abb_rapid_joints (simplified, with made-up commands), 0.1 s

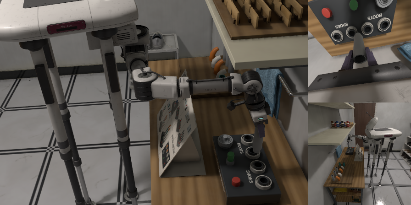R joints 99 97 -87 83 98 -80 -4, 604 -501 227, 24 -4 -97, 20 98 1, 34. Torso joints 671. Base. Camera 47 -1393 1091, 15 80 -58, 97 -23 -7
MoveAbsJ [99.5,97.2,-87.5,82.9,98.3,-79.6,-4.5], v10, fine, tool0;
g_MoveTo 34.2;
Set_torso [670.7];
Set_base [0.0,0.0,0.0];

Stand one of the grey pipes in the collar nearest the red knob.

MoveAbsJ [97.2,96.1,-87.6,71.7,98.4,-80.5,-13.5], v500, fine, tool0;
g_MoveTo 23.8;
Set_torso [671.7];
